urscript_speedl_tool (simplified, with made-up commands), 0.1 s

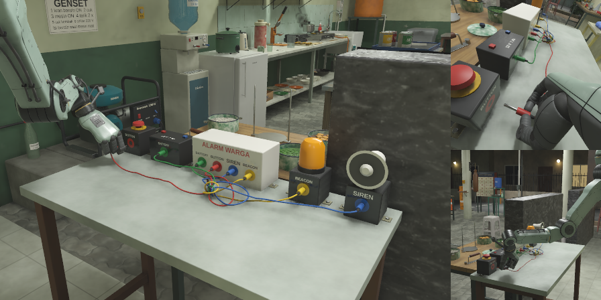R -389 490 1298, 6 93 36, 76 19 -63, 0, tips 23 43 127, 25 68 130, 8 54 75, -14 52 67. Base. Camera 524, 0 35 94, 100 0 0

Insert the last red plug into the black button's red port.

speedl(in_tool([0.012, 0.000, 0.003, 0.00, 0.00, 0.00]), a=5)
rq_move(255)
set_thumb([-0.005, -0.039, 0.030])
set_index([-0.008, 0.030, 0.030])
set_middle([0.000, 0.005, -0.014])
set_ring([0.000, 0.010, -0.014])
set_base([0.000, 0.000, 0.00])
